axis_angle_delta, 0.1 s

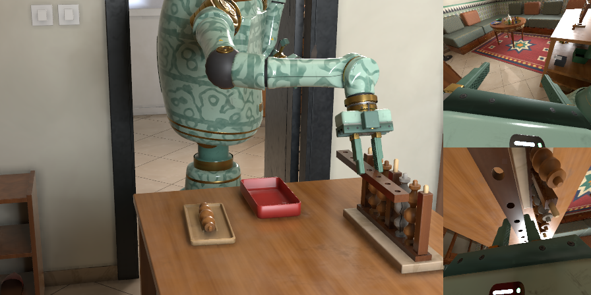R 490 -610 181, 19 -41 -89, 90 43 0, 30. L 238 429 169, 79 -53 -31, -61 -73 -30, 110. Base. Camera 502 -2012 633, -22 93 -29, 97 23 0

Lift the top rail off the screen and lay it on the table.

right position: -2.1 -1.5 -4.9; rotation: 0.46 0.84 -0.27 0.1; gripper: 1.9
left position: 0.0 0.1 0.0
base: 0.0 0.0 0.0
